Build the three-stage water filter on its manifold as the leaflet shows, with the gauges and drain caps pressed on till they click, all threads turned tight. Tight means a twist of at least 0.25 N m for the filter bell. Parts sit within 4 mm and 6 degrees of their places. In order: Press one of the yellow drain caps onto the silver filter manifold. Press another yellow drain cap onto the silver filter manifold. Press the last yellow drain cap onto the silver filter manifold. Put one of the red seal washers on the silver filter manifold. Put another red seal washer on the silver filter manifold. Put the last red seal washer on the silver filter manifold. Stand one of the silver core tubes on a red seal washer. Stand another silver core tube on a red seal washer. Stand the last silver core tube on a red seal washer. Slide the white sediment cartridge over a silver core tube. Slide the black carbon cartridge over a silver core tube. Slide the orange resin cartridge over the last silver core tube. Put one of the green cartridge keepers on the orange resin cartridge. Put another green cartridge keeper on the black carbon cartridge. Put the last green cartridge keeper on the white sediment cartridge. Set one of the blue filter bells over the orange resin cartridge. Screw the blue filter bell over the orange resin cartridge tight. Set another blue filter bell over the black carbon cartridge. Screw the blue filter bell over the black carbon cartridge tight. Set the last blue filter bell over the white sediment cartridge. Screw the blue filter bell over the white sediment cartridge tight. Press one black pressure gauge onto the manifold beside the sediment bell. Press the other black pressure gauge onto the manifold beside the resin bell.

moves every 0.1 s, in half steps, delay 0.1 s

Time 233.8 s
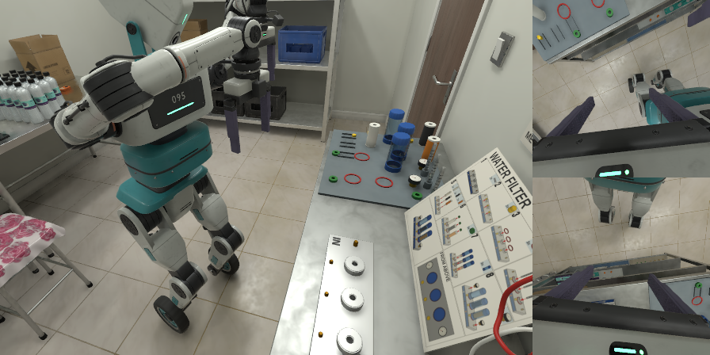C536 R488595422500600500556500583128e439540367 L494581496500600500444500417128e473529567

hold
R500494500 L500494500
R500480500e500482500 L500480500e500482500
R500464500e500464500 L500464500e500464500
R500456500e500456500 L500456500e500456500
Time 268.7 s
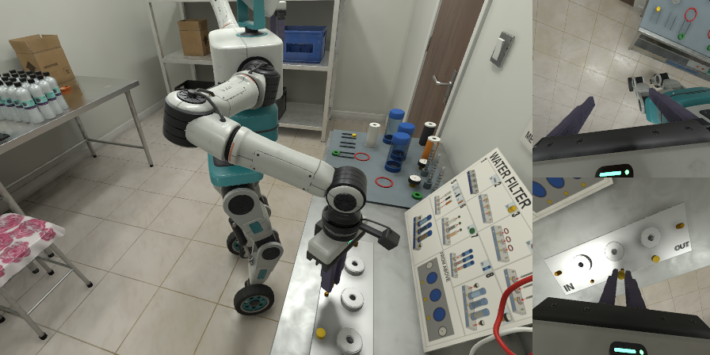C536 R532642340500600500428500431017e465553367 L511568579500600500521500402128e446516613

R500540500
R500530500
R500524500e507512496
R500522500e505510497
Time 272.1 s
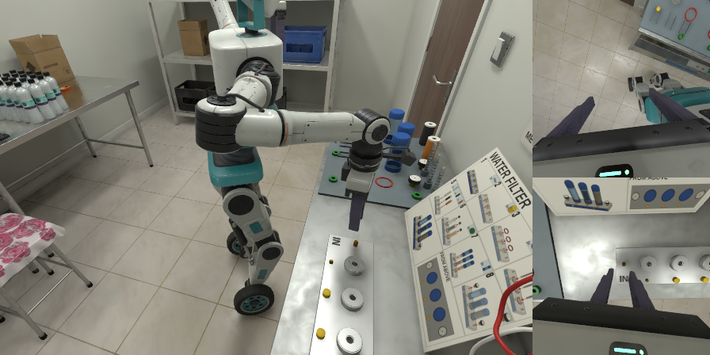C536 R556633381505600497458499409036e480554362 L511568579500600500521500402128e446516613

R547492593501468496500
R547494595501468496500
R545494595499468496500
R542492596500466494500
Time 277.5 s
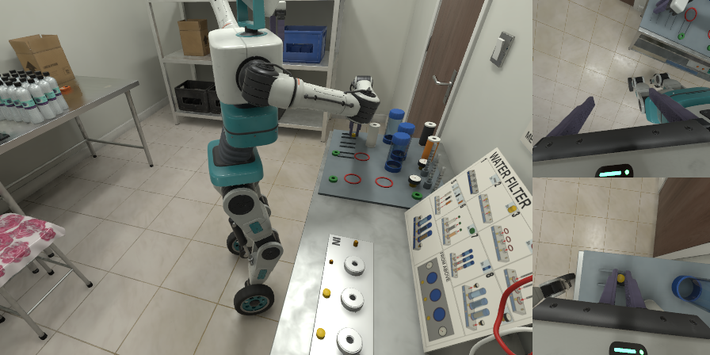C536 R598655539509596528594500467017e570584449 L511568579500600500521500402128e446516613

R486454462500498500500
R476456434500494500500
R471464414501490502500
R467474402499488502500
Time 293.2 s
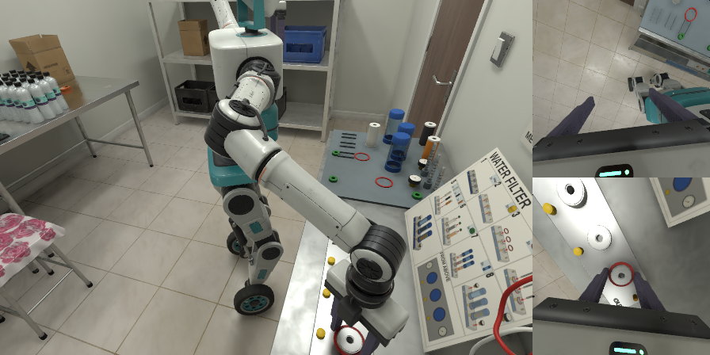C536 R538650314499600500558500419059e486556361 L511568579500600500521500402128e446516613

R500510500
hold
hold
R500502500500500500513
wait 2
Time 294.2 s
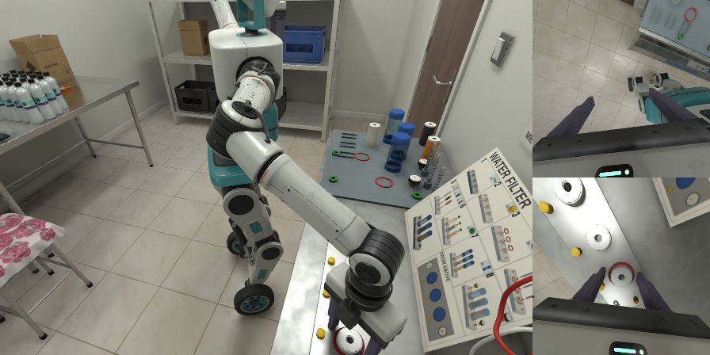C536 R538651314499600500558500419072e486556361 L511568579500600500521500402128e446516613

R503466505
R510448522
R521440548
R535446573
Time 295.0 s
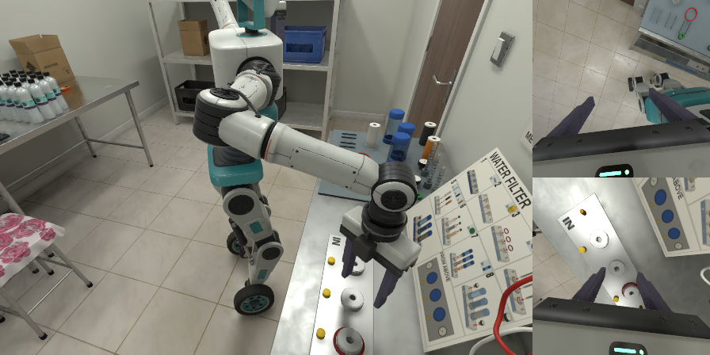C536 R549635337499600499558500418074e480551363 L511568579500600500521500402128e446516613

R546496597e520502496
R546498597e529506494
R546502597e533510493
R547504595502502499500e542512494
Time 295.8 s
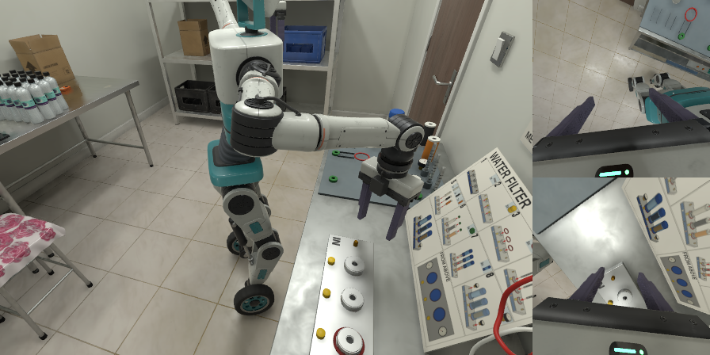C536 R569636379500600500557500418077e496555360 L511568579500600500521500402128e446516613

R546510597502502501500
R546510597
R545510595
R547510595
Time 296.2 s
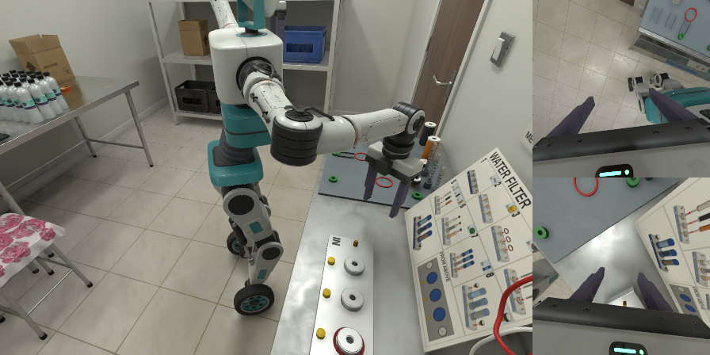C536 R579638401499600500556500417077e513561362 L511568579500600500521500402128e446516613

R546510597
R546510597501502498500
R547510595
R547512595e583526556
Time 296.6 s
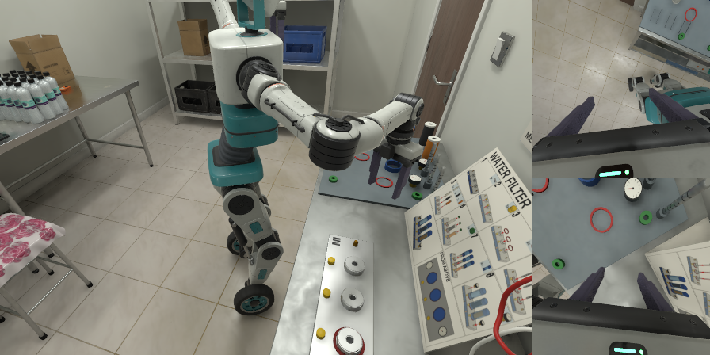C536 R589640422500600500555500417077e532569369 L511568579500600500521500402128e446516613

R546512597500500500500e580520561
R543512592
R540514583
R531518564
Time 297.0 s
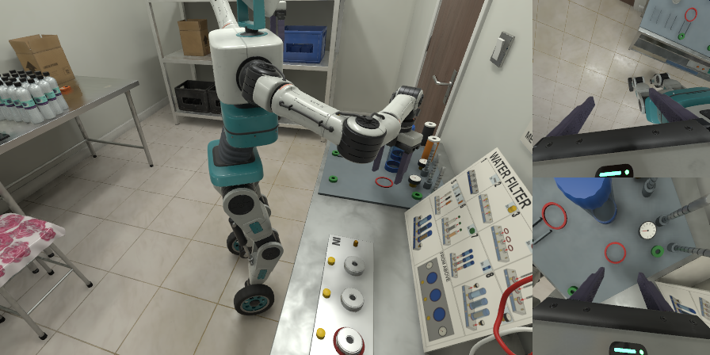C536 R599643443499600500555500417077e550574383 L511568579500600500521500402128e446516613

R518520539
R509516519
hold
R501500502
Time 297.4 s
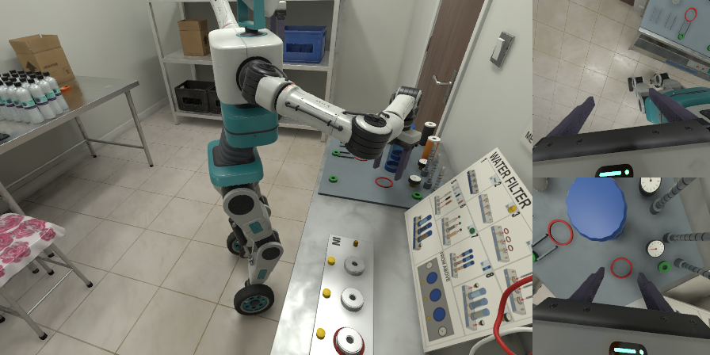C536 R602646450499600500555500417077e556577391 L511568579500600500521500402128e446516613

R500500500
hold
R501508498
R502520499
R502532499
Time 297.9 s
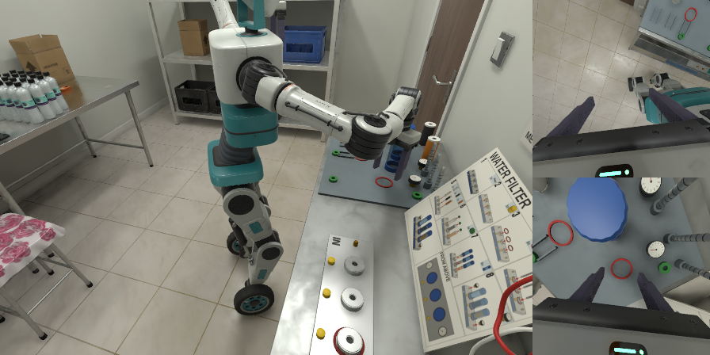C536 R602647450500600500555500417077e556578391 L511568579500600500521500402128e446516613

R500538500
R498536499
R500528500
R500518500
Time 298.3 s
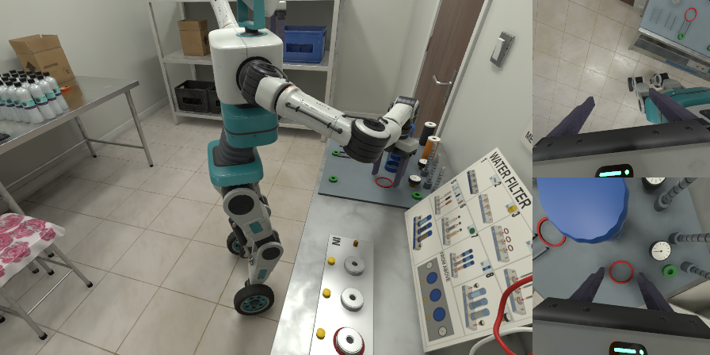C536 R602654450500600500555500417077e556580392 L511568579500600500521500402128e446516613

R500508500
hold
hold
R500500500500500500460
R500500500500500500460
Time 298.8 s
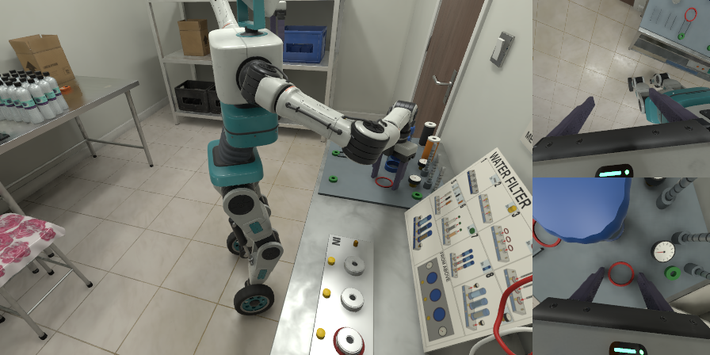C536 R602657450500600500555500417077e556581392 L511568579500600500521500402128e446516613

R500500500500500500460
R500500500500500500460
R500500500500500500490
R500500500500500500490
R499490498500500500490
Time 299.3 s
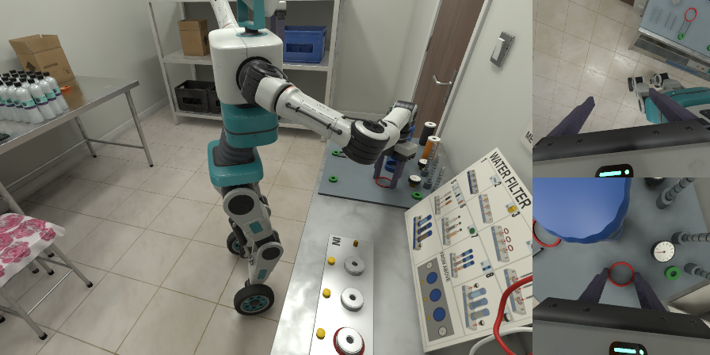C536 R602657450500600500555500417060e556581392 L511568579500600500521500402128e446516613

R497472495
R488462476
R471462443
R459468421
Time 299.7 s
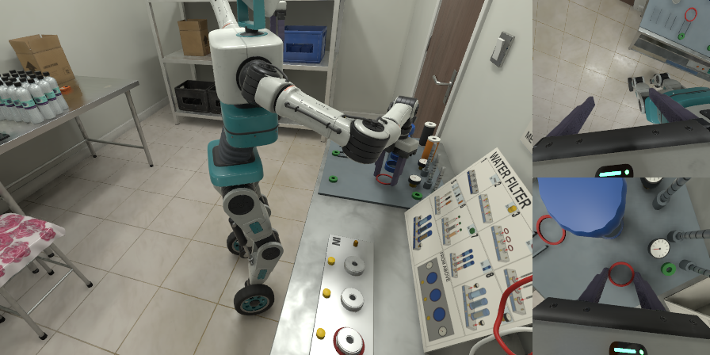C536 R601652448500600500555500417060e554579390 L511568579500600500521500402128e446516613

R454476411
R453482407
R451484406
R451484406
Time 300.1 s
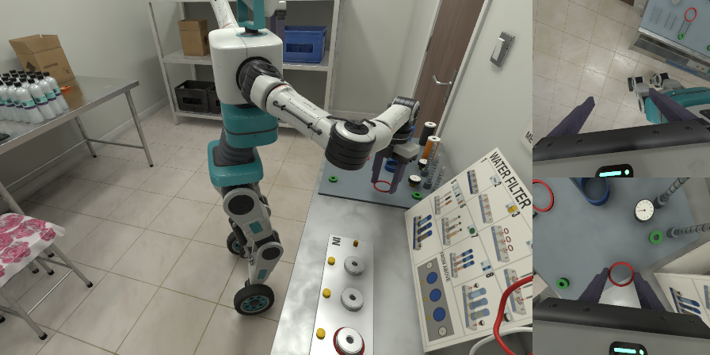C536 R591645426500600500555500417060e535571371 L511568579500600500521500402128e446516613

R451488406499498502500
R453490405
R451490404
R451490406
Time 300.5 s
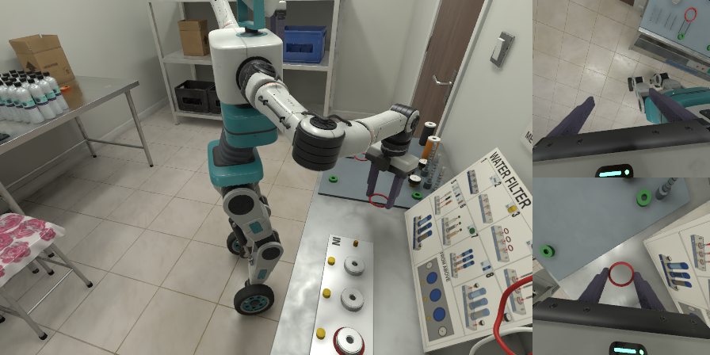C536 R581643408500600500556500417060e521565364 L511568579500600500521500402128e446516613

R451490404500498500500
R451492404e419470490
R451492404
R453494405
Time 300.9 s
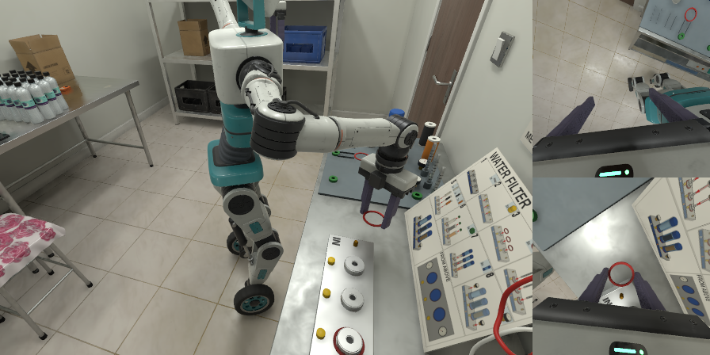C536 R570641387500600500557500418060e502556361 L511568579500600500521500402128e446516613

R451496406
R451494406498498501500
R451496404
R451498404
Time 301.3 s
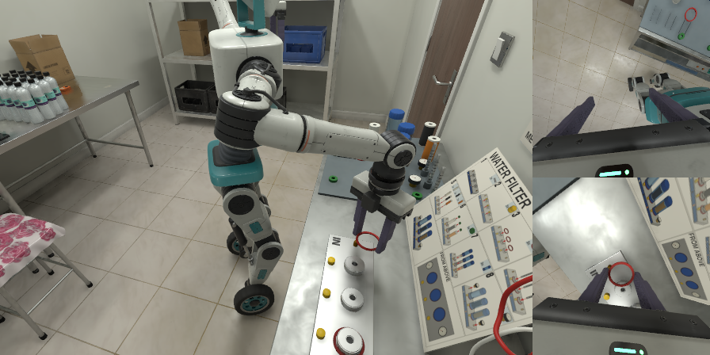C536 R560640366500600500557500418060e488551361 L511568579500600500521500402128e446516613

R451500404e462494507
R452504408
R458510418
R468518438
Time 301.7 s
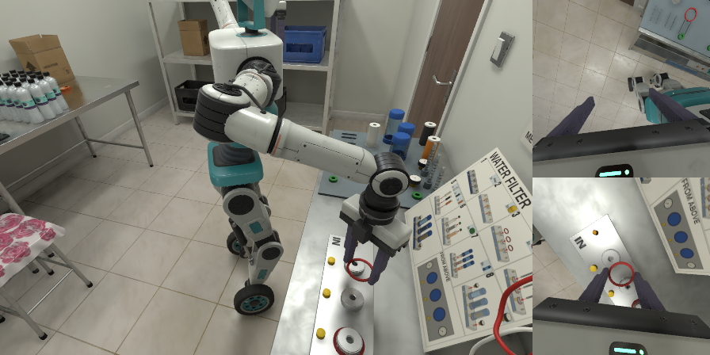C536 R549640345500600500557500418060e480549363 L511568579500600500521500402128e446516613

R482524463498498499500
R493520483
hold
R500502500
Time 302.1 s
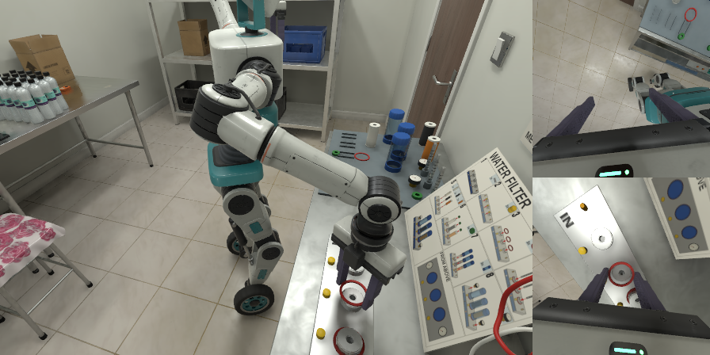C536 R545644336500600500558500419060e480549363 L511568579500600500521500402128e446516613

hold
hold
R500510500
R500520500
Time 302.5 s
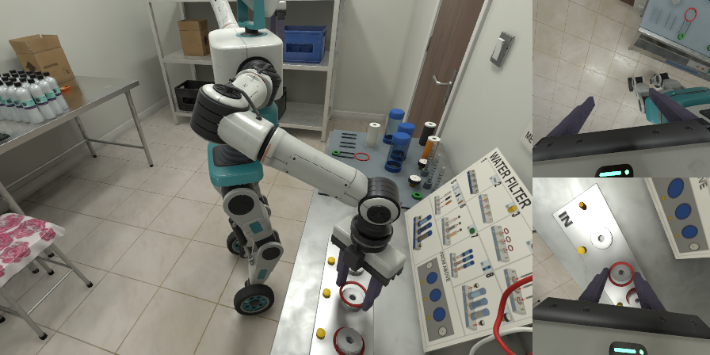C536 R545645336500600499558500419060e480549363 L511568579500600500521500402128e446516613

R500522500
R500522500
R500520500
R500518500
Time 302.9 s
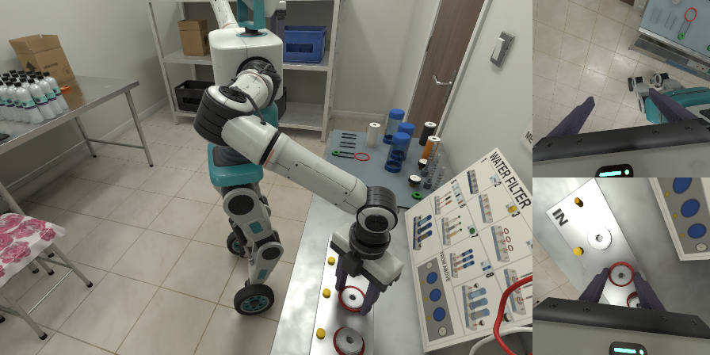C536 R545650336500600500558500419060e482550362 L511568579500600500521500402128e446516613

R500512500
hold
hold
R500502500500500500513
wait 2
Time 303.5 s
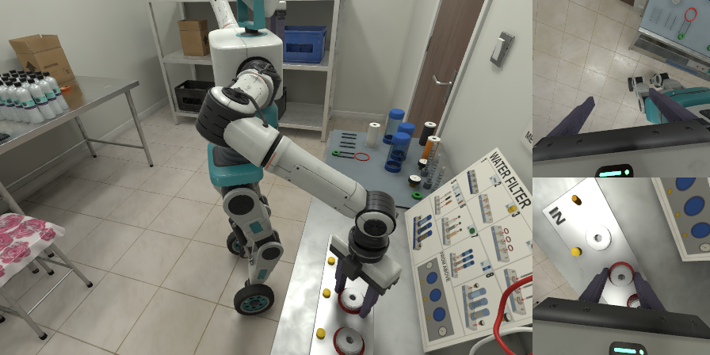C536 R545651336500600500558500419060e483551362 L511568579500600500521500402128e446516613

hold
hold
hold
R501490502
R501470504e487500502
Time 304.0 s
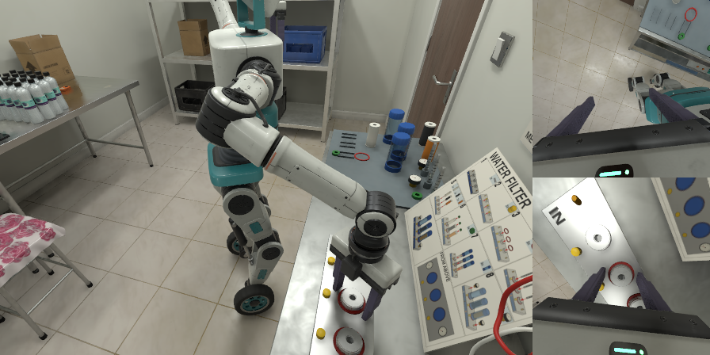C536 R545651336500600500558500419073e483551362 L511568579500600500521500402128e446516613

R505450518
R514438544500504500500
R524444568500506500500
R527460583500508500500
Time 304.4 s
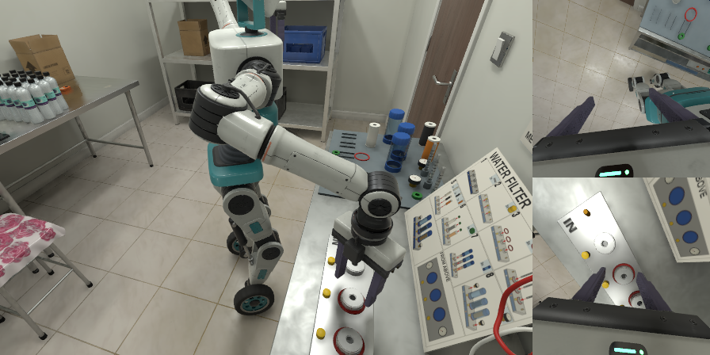C536 R546642341500600500557500418073e479549363 L511568579500600500521500402128e446516613

R531474593502510501505e509498498
R531486597502512501500e518506495
R533494600502512501500e525508493
R531498599502512501500e536510492
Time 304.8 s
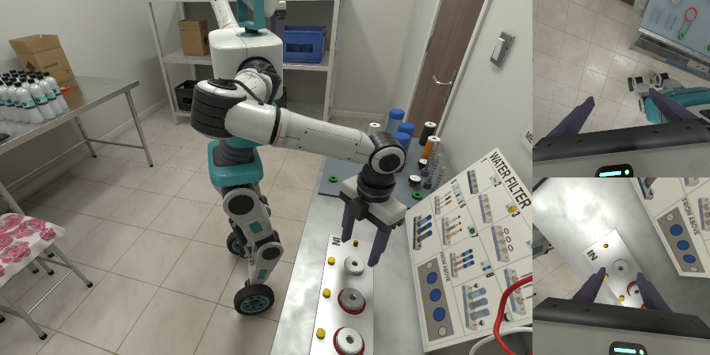C536 R553635361500600499551499414073e480547363 L511568579500600500521500402128e446516613

R531502597502512501500e545514490
R531504597502514501500e553520491
R533504600501514498500
R531504599500514500500
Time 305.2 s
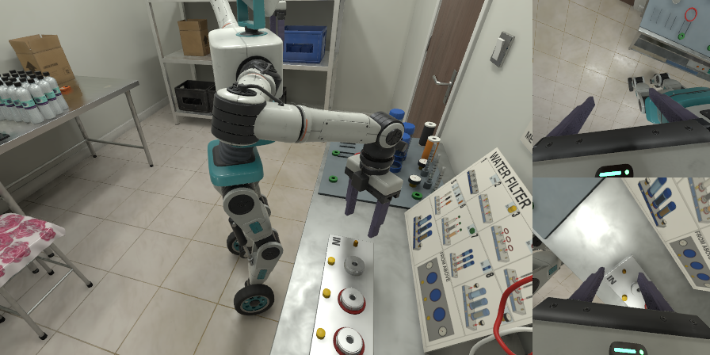C536 R559635382499600500542500409078e490550361 L511568579500600500521500402128e446516613

R531504599502514501500
R531504597502514501500
R531504597502516501500
R531504597501516498500
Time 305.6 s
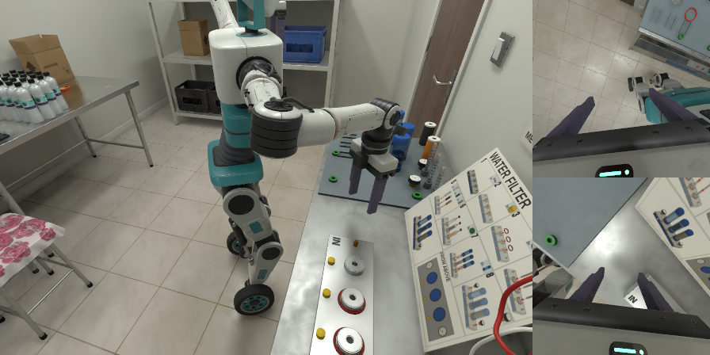C536 R567636407499600500531500405078e511560362 L511568579500600500521500402128e446516613

R531506599501514498500
R533506600500514500500
R533504598502516501500
R531504597502516501500e589538552
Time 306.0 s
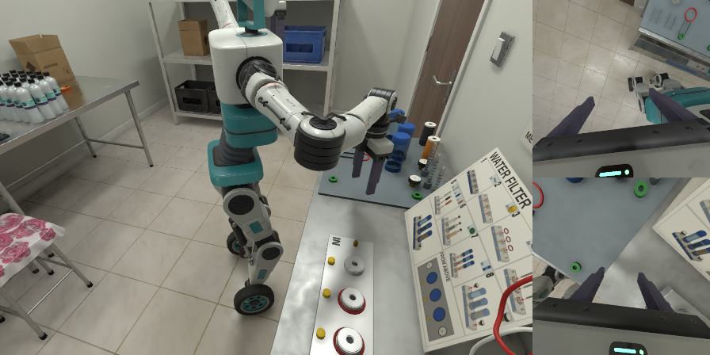C536 R574637428499600499520500402078e532570370 L511568579500600500521500402128e446516613

R531504597501514498500e587528559
R531506599501514498500
R531506599500514500500
R531508597500512500500
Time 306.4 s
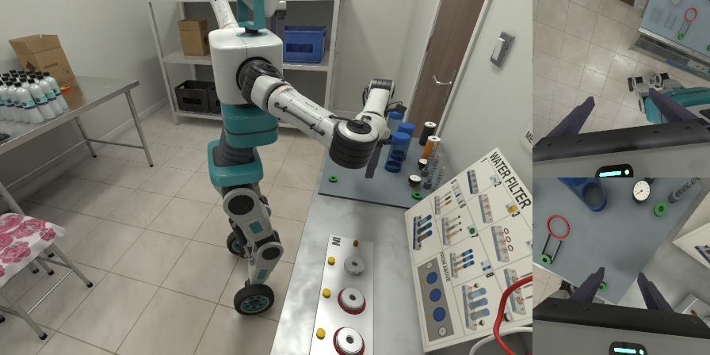C536 R580638447500600500510500401078e546575380 L511568579500600500521500402128e446516613

R531508597501512498500
R531508597501512498500
R531508597502512499500
R531512597502510499500
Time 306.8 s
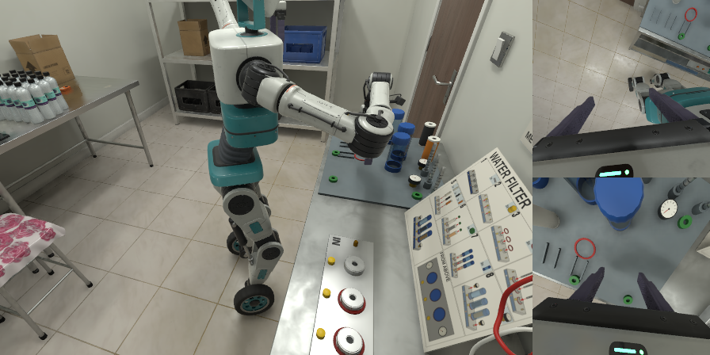C536 R587640469499600499500499400078e561580399 L511568579500600500521500402128e446516613

R529514592501510498500
R525516583501508498500
R519518562
R512522535
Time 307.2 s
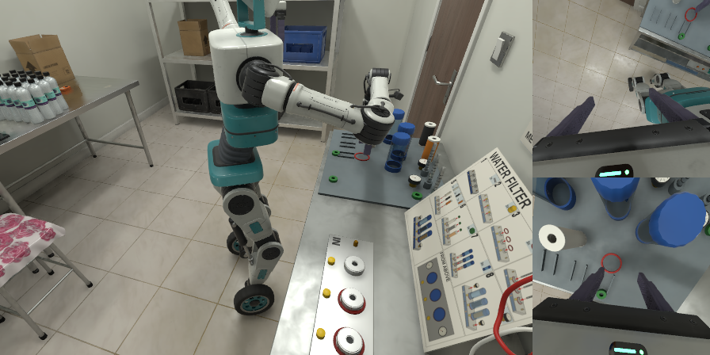C536 R593643489499600499493499400078e568583419 L511568579500600500521500402128e446516613

R508518515
R503510505
hold
R500500500
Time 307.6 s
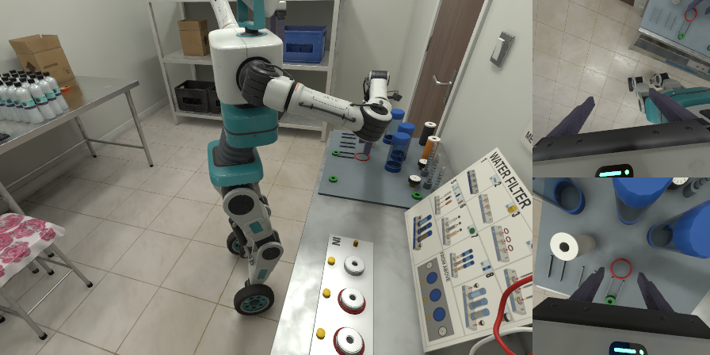C536 R595646494500600500493500400078e569584424 L511568579500600500521500402128e446516613

hold
R500506500
R501520498
R501534498
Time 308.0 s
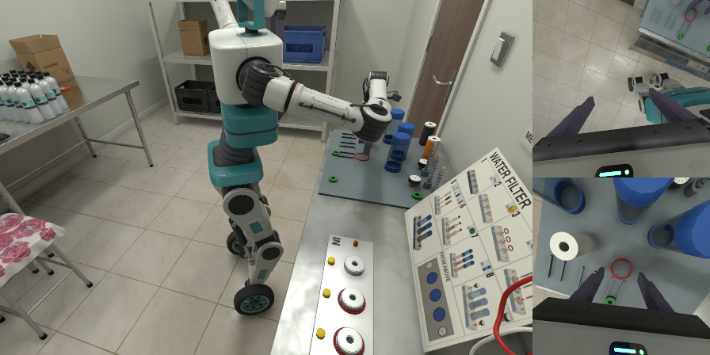C536 R595648494500600500493500400078e569585423 L511568579500600500521500402128e446516613

R500540500
R500536500
R500526500
R498516499
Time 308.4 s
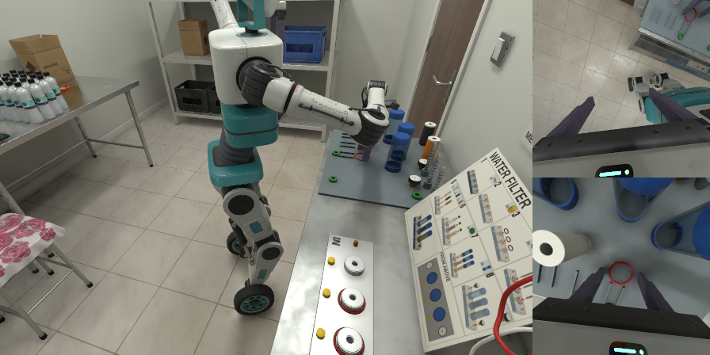C536 R595655494500600500493500400078e568588424 L511568579500600500521500402128e446516613

R500508500
R500502500
hold
R500500500500502500460
R500500500500502500460
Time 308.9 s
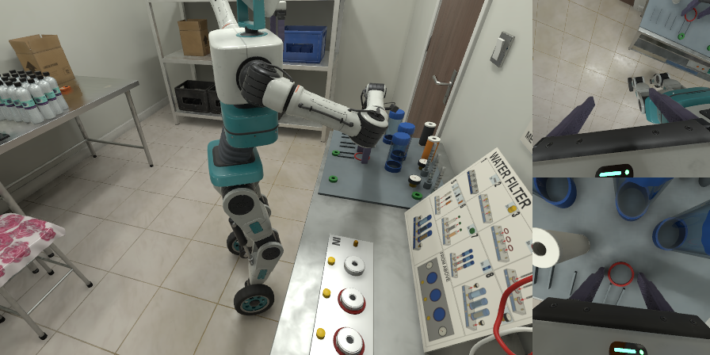C536 R595657494500600500493500400078e567589424 L511568579500600500521500402128e446516613

R500500500500500500460
hold
R500498500500500500460
R500500500500500500490
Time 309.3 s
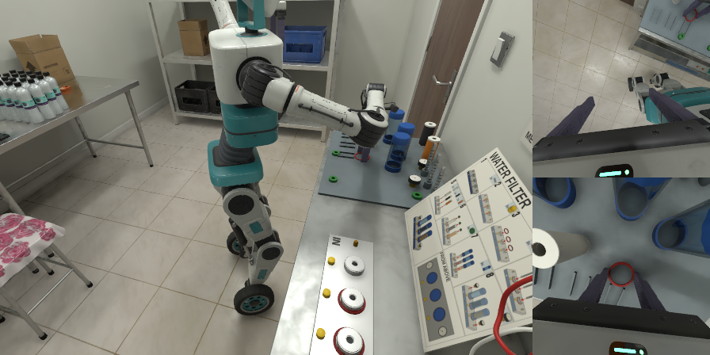C536 R595657494500600500492500400059e567589423 L511568579500600500521500402128e446516613

R500490500500500500490
R501474498500500500490
R495458482
R485452454
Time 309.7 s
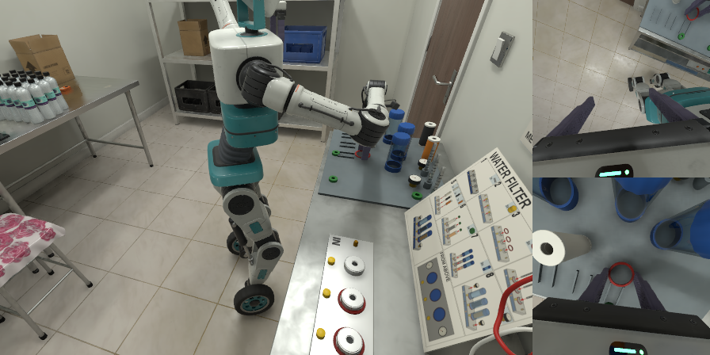C536 R594653493500600500492500400059e568588423 L511568579500600500521500402128e446516613

R478456429
R472466412
R470476405
R469482403499498502500
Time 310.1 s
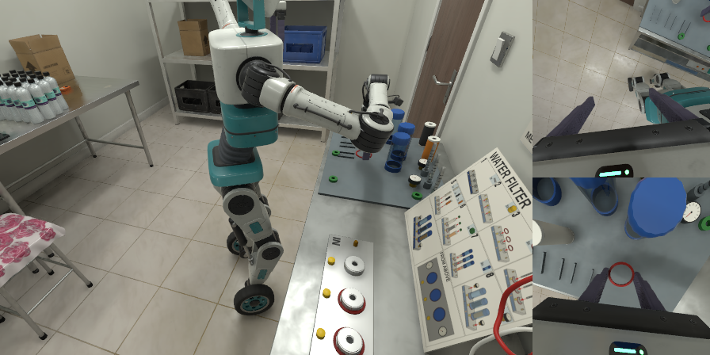C536 R589643474501600501492501400059e562583403 L511568579500600500521500402128e446516613

R469486403
R467488402
R467490402
R469492403
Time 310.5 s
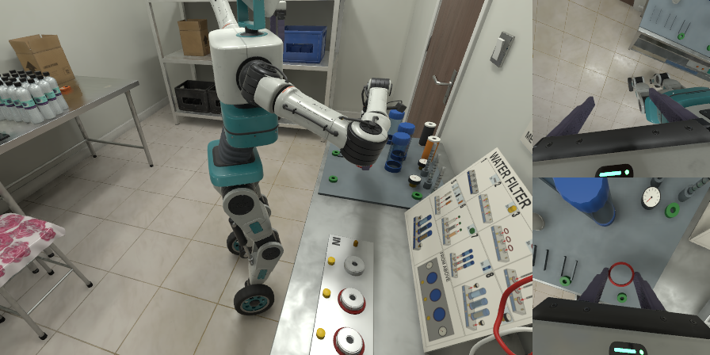C536 R582640453501600501493501400059e550578384 L511568579500600500521500402128e446516613

R469494403
R469494403499498502500
R469496403
R469496403
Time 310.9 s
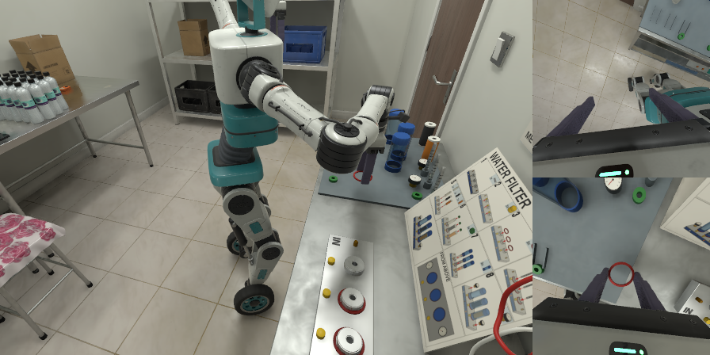C536 R576639434500600501494501400059e537573372 L511568579500600500521500402128e446516613

R469496403
R469496401498498501500
R469498401
R469498403
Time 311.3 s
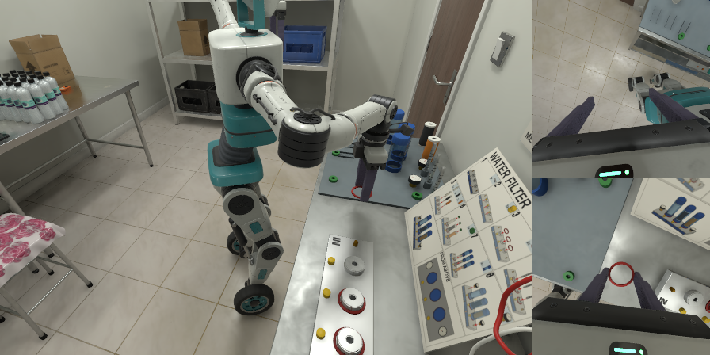C536 R569639412500600500495500400059e516563363 L511568579500600500521500402128e446516613

R467498402e413458491
R469498401e420466497
R469500401e429470502
R469502403
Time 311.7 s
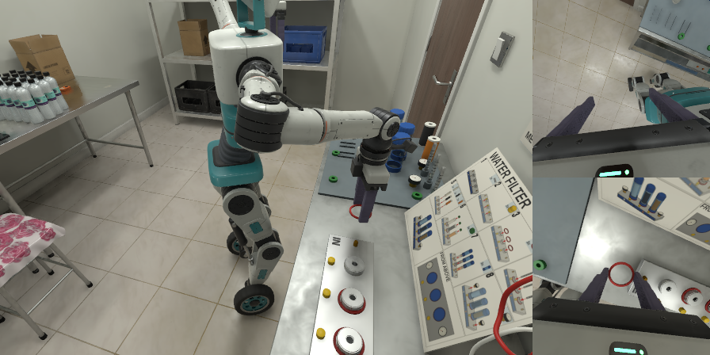C536 R562638391500600500495500400059e498553361 L511568579500600500521500402128e446516613

R469504403498498499500
R469506403
R471510408
R474514419
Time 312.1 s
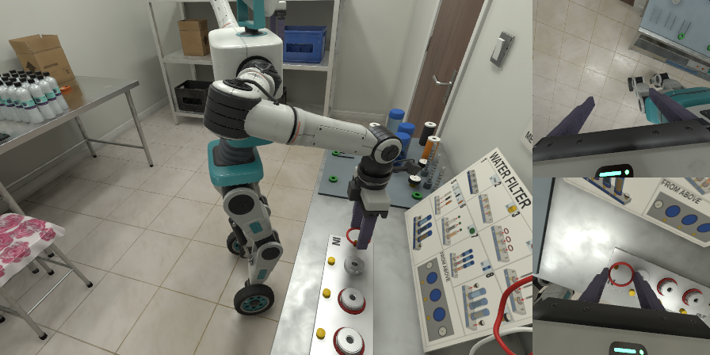C536 R554640367500600500496500400059e484546363 L511568579500600500521500402128e446516613

R479518439
R488524465
R496520484
R499510496
